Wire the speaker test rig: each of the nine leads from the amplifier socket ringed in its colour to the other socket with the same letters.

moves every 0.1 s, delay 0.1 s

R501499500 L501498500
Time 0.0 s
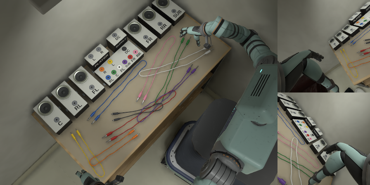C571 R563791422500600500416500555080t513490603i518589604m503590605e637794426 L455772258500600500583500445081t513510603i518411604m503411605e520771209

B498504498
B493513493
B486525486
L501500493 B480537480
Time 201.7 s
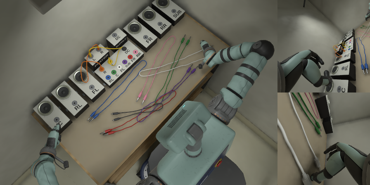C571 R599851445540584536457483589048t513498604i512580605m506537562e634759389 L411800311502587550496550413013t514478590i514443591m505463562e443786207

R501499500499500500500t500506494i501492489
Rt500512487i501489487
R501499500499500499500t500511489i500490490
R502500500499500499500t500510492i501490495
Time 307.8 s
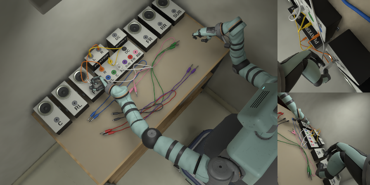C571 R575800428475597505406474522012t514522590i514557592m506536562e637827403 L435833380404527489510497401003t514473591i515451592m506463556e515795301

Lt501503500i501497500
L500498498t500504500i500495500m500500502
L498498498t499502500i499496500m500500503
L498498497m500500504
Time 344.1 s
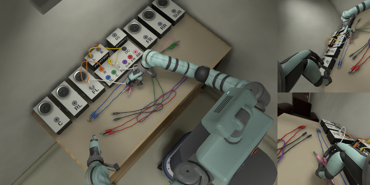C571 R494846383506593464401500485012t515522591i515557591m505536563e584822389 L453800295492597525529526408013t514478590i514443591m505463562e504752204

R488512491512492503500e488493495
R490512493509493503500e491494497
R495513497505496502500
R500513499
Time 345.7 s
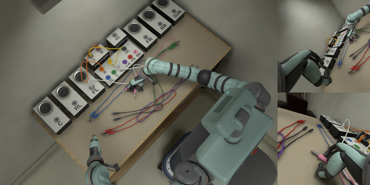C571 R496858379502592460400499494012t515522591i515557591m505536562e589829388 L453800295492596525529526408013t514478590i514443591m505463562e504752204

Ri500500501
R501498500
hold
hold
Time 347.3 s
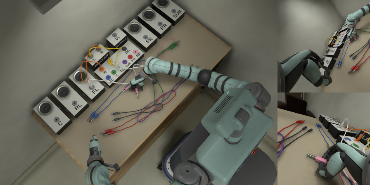C571 R496857380502592460400500494004t514526591i515549592m505536562e589829388 L453800295492596525529526408013t514478590i514443591m505463562e504752204

Rt503520488i504482487
Rt503522487i504481487m500500497
hold
Rm500500497
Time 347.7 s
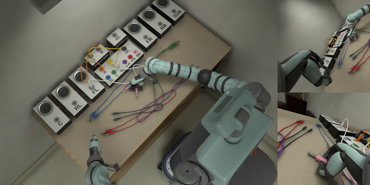C571 R496857380502592460400500494002t515527590i516547591m506536559e589829388 L453800295492596525529526408013t514478590i514443591m505463562e504752204

hold
R501497499
R501495499m500500497
R502492496501500500500
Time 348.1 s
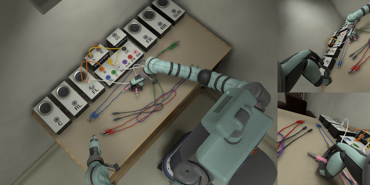C571 R496857380502592460400500494002t515528590i516548591m506536557e589829388 L453800295492596525529526408013t514478590i514443591m505463562e504752204

R502489492
R502486487502500500500
R501484483504501500500m500501499
R501482481505501501500
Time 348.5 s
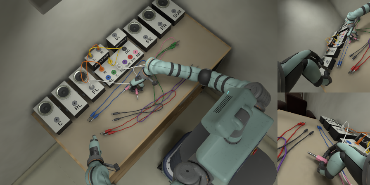C571 R496853377502592462400500494002t515528590i516548592m506537554e589829388 L453800295492597525529526408013t514478590i514443591m505463562e504752204

R502481479506500501500
R504480477509501500500
R504479474512502500500
R505478472514502501500
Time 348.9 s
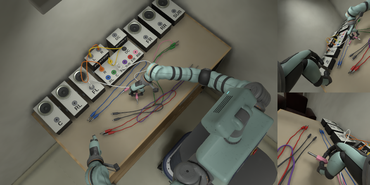C571 R496846368501596472400500496002t515528590i516548592m506538553e588828388 L453800295492597525529526408013t514478590i514443591m505463562e504752204

R505477474515501500500
R505479483516501500500e485490495
R504482495517502500500
R503485510517502500500
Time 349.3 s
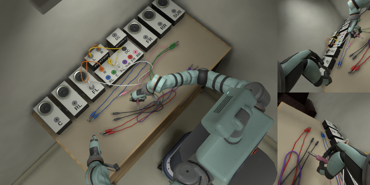C571 R498837358500600495400499499002t515528590i516548592m506538553e583825387 L453800295492596525529526408013t514478590i514443591m505463562e504752204

R503488524517502499500
R503490532517502499500
R503490535518502500500
R503491536518502500500
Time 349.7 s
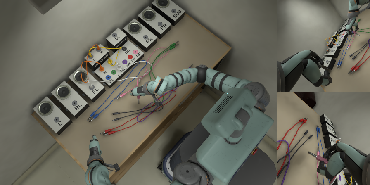C571 R499832368500598521400500502002t515528590i516548592m506538553e581819390 L453800295492597525529526408013t514478590i514443591m505463562e504752204

R502491536518503499500
R502491536518503499500
R502491536518502499500
R502491536518502499500
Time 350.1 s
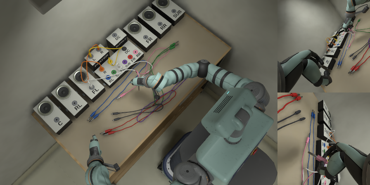C571 R499828385503588547400500506002t515528590i516548592m506538553e583815395 L453800295492596525529526408013t514478590i514443591m505463562e504752204

R503492536518502498500
R502491536518502498500
R502492536518502499500
R502493536518502499500
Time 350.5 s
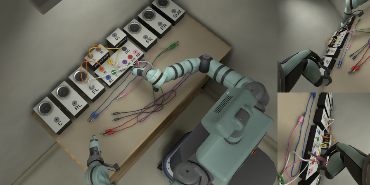C571 R499825402506572569400500509002t515528590i516548592m506538553e585810400 L453800295492596525529526408013t514478590i514443591m505463562e504752204

R501495536517502498500
R499498536514502498500e502487507
R497502535512502499500e501488506
R495505535511501499500e499491503
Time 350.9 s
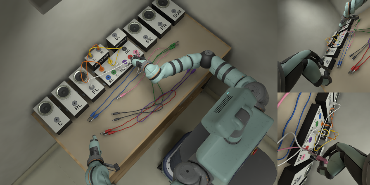C571 R499823419511553584401501512002t515528590i516548592m506538553e587805403 L453800295492596525529526408013t514478590i514443591m505463562e504752204

R495508533509501499500e497494501
R495509529507501500500
R496511524506500500500
R498511515504500500500t503522486i505478484m500500499
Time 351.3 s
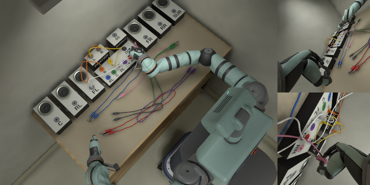C571 R496826433513540591401500515002t515528590i516548592m506538553e586802404 L453800295492597525529526408013t514478590i514443591m505463562e504752204

R500510507502500500500
R501508502
R502505500
R502502500
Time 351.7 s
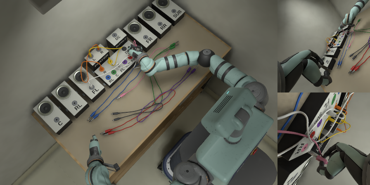C571 R495831438514536592401500515002t515528591i515547592m506538552e585803403 L453800295492596525529526408013t514478590i514443591m505463562e504752204

hold
hold
hold
hold
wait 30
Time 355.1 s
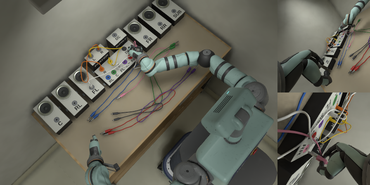C571 R495832438514536592401500515002t515528591i515547592m506538552e585804403 L453800295492596525529526408013t514478590i514443591m505463562e504752204

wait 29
R501500499501500502500
R500502498501500503500
R500504498502500503500
R501505498502500503500
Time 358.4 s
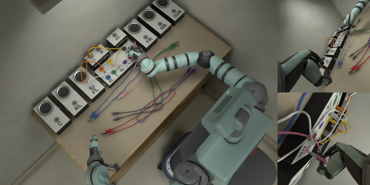C571 R495833437513535593401497515002t515528591i515547592m506538552e585805403 L453800295492596525529526408013t514478590i514443591m505463562e504752204

R501504499
R501503500
R501502500
hold
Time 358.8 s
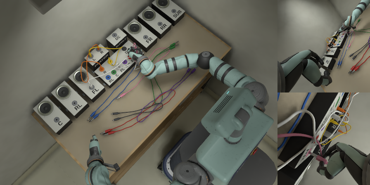C571 R495835437512534593401495515002t515528591i515547592m506538552e585806402 L453800295492596525529526408013t514478590i514443591m505463562e504752204

hold
R502498499
hold
hold
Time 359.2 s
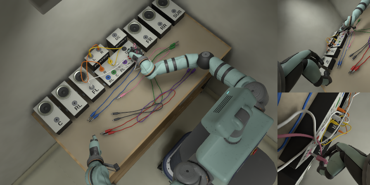C571 R495835437512534593401495514002t515528591i515547592m506538552e585807402 L453800295492597525529526408013t514478590i514443591m505463562e504752204

R502501501
R502504502
R501506501
R501506501
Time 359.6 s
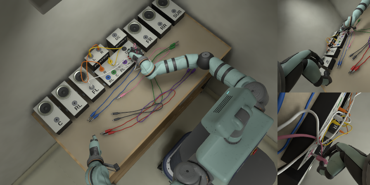C571 R495837438512534593401495515002t515528591i515547592m506538552e585807402 L453800295492596525529526408013t514478590i514443591m505463562e504752204

R502507501
R502508501
hold
hold
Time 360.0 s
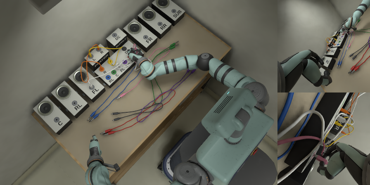C571 R495839438512534593401495514002t514528590i515547592m506538552e585808401 L453800295492596525529526408013t514478590i514443591m505463562e504752204

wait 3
R502500500t504521487i505480485m500500501
R502499500t502512494i502490493m500499504
Rt501501499i500502498m500499508
R502498500t500496500i499507499m500500507
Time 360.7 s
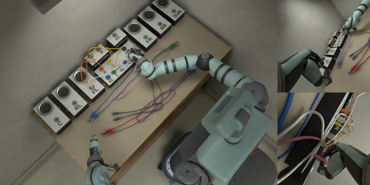C571 R495839437512534593401495514002t514528590i516547592m506537553e585808401 L453800295492597525529526408013t514478590i514443591m505463562e504752204

R502495500i498507499m500500505
R502490501t500496500i498506500m500500504
R503488500t500498500i498504500e500493503
R503489500
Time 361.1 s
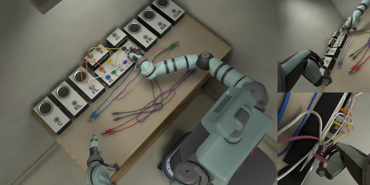C571 R495838438512534593401495515009t514524590i515555591m506536561e585808401 L453800295492597525529526408013t514478590i514443591m505463562e504752204

R503493500t500501500i500499500
hold
R501498500
hold
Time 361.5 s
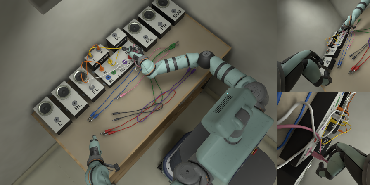C571 R495835438512534593401495514009t514524590i514556591m506536563e586806402 L453800295492596525529526408013t514478590i514443591m505463562e504752204

Rt500502500i500498500
Rt500504500i500496500
Ri500496500
Ri500495500
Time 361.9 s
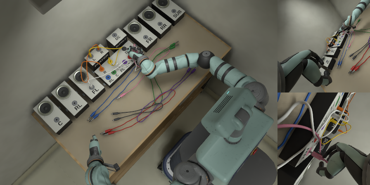C571 R495835438512534593401495515005t514527590i515553591m506536563e586806402 L453800295492596525529526408013t514478590i514443591m505463562e504752204

Ri500495500
Rt500501500
Rt500496500i501495500
Rt500498500i500499500
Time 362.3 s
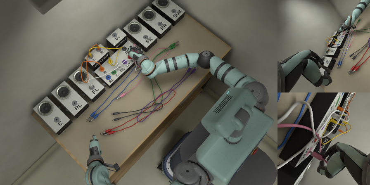C571 R495835438512534593401495515001t515529590i515548592m506536563e586806402 L453800295492596525529526408013t514478590i514443591m505463562e504752204

Rt501502499i501497498m500500498
Rt501508497i501494496m500500497
Rt501511495i502491494
Rt501508496m500500497
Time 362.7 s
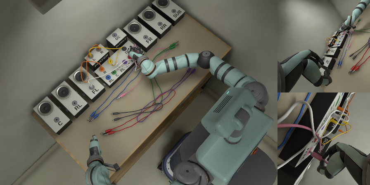C571 R495835438512534593401495515000t515530589i516546591m506536561e585806402 L453800295492597525529526408013t514478590i514443591m505463562e504752204

Rt501508496i502491495m500500497
hold
Rt501508496m500500497
Rt501509496
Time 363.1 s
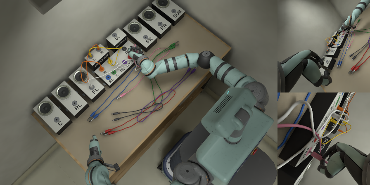C571 R495835438512534593401495515000t515531589i516545590m506536558e585806402 L453800295492596525529526408013t514478590i514443591m505463562e504752204

Rm500500497
R502499500t501511494i502489493
R502501501t503518489i504483488m500501498
R502503502t504520486i505480485
